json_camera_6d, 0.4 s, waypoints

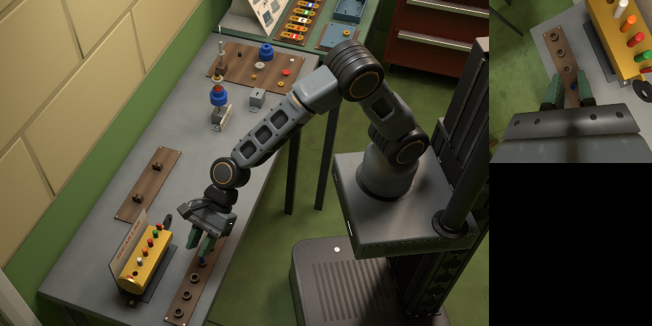R -104 191 1200, -39 90 20, -82 -44 38, 24. Base. Camera 1128, -1 -64 -76
{"arm": {"position": [-0.104, 0.191, 1.200], "rotation": [-0.429, 0.018, -0.903, -0.816, -0.436, 0.379], "gripper": 0.024}, "base": [0.000, 0.000, 0.000]}

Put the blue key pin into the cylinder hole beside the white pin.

{"arm": {"position": [-0.104, 0.205, 1.217], "rotation": [-0.430, 0.019, -0.903, -0.816, -0.437, 0.379], "gripper": 0.020}, "base": [0.000, 0.000, 0.000]}
